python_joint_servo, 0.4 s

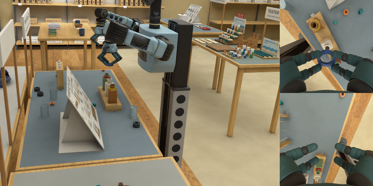R joints 100 104 -78 129 -78 109 15, 300 -407 250, 0 0 -100, -98 -21 0, 34, tips 19 -25 110, 19 25 110, -19 25 110, -19 -25 109. L joints 111 18 -93 118 -71 84 69, 304 -12 222, 0 1 -100, 87 -49 0, 20, tips 19 19 109, 19 -18 109, -19 -18 109, -19 19 109. Torso joints 682. Base. Camera 593 1729 728, -25 -90 -35, -97 25 5
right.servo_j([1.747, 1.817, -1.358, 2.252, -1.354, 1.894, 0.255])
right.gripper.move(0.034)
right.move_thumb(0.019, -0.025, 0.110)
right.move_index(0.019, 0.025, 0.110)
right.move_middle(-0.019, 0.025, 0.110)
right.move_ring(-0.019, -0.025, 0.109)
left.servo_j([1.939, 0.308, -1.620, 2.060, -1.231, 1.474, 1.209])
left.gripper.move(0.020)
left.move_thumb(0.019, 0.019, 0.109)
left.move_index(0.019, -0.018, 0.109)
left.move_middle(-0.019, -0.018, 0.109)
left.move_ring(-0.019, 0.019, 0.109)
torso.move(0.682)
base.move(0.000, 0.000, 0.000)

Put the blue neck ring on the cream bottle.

right.servo_j([1.747, 1.818, -1.358, 2.251, -1.353, 1.893, 0.255])
right.gripper.move(0.035)
right.move_middle(-0.019, 0.026, 0.110)
left.servo_j([1.898, 0.253, -1.667, 2.046, -1.298, 1.415, 1.241])
left.gripper.move(0.006)
left.move_thumb(0.019, 0.016, 0.107)
left.move_index(0.019, -0.013, 0.106)
left.move_middle(-0.019, -0.014, 0.106)
left.move_ring(-0.019, 0.015, 0.106)
